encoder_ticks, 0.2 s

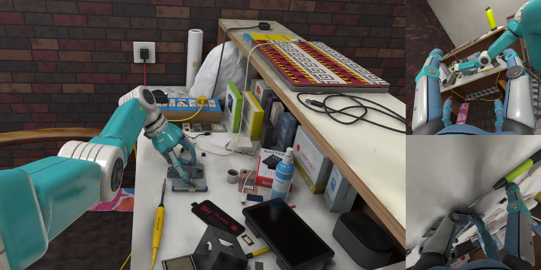R joints 59 19 24 36 -39 -90 82, 586 -539 12, -9 -60 -79, -10 -78 61, 0, tips 0 -1 118, 76 0 122, 0 12 125, -77 0 121. L joints 37 44 -14 137 -83 47 -85, 338 61 326, 8 -99 -7, -95 -10 31, 126, tips 0 73 123, 73 0 123, 0 -73 123, -73 0 123. Torso joints 362. Camera -131 -443 528, 85 -16 -51, -14 -99 7
2724,2268,2318,2456,1601,1022,2985,0,0,-1,118,76,0,122,0,12,125,-77,0,121,2468,2550,1889,3603,1108,2587,1079,126,0,73,123,73,0,123,0,-73,123,-73,0,123,362

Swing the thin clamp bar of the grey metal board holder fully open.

2696,2255,2318,2496,1603,1037,2998,0,0,13,108,76,0,122,0,-29,83,-75,0,122,2471,2549,1887,3601,1107,2587,1080,126,0,73,123,73,0,123,0,-73,123,-73,0,123,362
